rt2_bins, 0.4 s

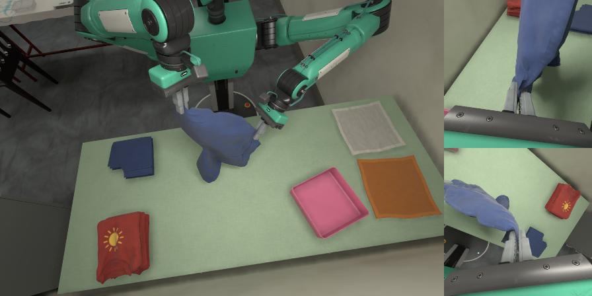R 595 -149 526, 22 -14 -96, 63 -73 25, 4. L 598 66 301, 39 -56 -73, -92 -30 -26, 4. Base. Camera 916 -61 947, -41 0 -91, 14 99 -6

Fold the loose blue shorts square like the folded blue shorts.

0 127 118 125 118 117 171 239 127 151 164 165 121 126 241 128 128 128
